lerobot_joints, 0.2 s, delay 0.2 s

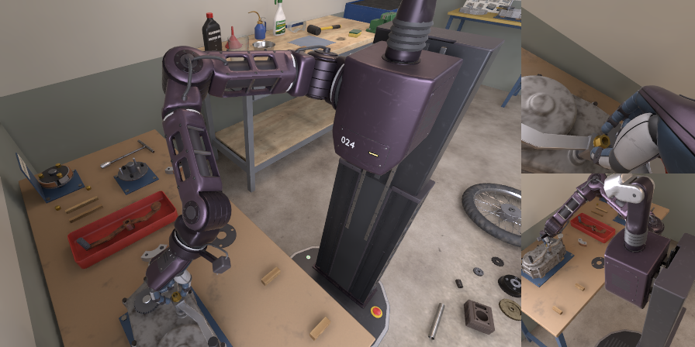R joints 103 25 -127 98 -124 59 -71, 571 -88 969, 1 5 -100, 95 -31 -1, 9, tips 12 23 104, 13 55 105, 6 36 62, -8 33 55, -18 33 49. Torso joints 724. Base. Camera 614 199 1490, -52 -54 -66, -72 70 -1
{"j1.pos": 103.0, "j2.pos": 24.7, "j3.pos": -127.1, "j4.pos": 97.6, "j5.pos": -124.1, "j6.pos": 59.3, "j7.pos": -71.0, "grip.pos": 12, "thumb_x.pos": 11.9, "thumb_y.pos": 23.5, "thumb_z.pos": 104.1, "index_x.pos": 13.1, "index_y.pos": 55.3, "index_z.pos": 105.2, "middle_x.pos": 5.5, "middle_y.pos": 35.7, "middle_z.pos": 61.7, "ring_x.pos": -8.3, "ring_y.pos": 33.3, "ring_z.pos": 55.0, "little_x.pos": -18.4, "little_y.pos": 33.0, "little_z.pos": 49.0, "t1.pos": 724.0, "forward.pos": 0.0, "left.pos": 0.0, "turn_left.pos": 0.0}

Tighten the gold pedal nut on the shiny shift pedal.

{"j1.pos": 102.1, "j2.pos": 34.3, "j3.pos": -126.9, "j4.pos": 94.4, "j5.pos": -112.9, "j6.pos": 29.7, "j7.pos": -125.0, "grip.pos": 5, "thumb_x.pos": 12.9, "thumb_y.pos": 27.5, "thumb_z.pos": 104.1, "index_x.pos": 13.2, "index_y.pos": 51.3, "index_z.pos": 105.2, "middle_x.pos": 5.5, "middle_y.pos": 36.8, "middle_z.pos": 62.0, "ring_x.pos": -8.2, "ring_y.pos": 34.1, "ring_z.pos": 55.5, "little_x.pos": -17.4, "little_y.pos": 33.0, "little_z.pos": 50.0, "t1.pos": 723.8, "forward.pos": 0.0, "left.pos": 0.1, "turn_left.pos": 0.0}
